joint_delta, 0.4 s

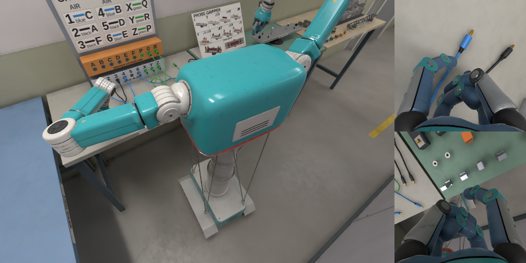R joints -17 134 21 108 -50 65 3, 402 -398 1116, 18 7 -98, -92 -34 -20, 0, tips 0 18 95, 15 0 123, 0 -16 67, -15 0 123. L joints 3 84 -14 123 -129 93 109, 343 547 902, 15 46 -87, 27 83 49, 0, tips 0 -18 95, 15 0 123, 0 16 67, -15 0 123. Torso joints 447. Base. Camera -427 401 1597, 55 -29 -78, -45 -89 1

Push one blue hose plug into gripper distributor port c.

Rt500505489i500500500m500500509r500500500 L493478476479466484504500t500494490i501500500m500501509r500500500 B500500500
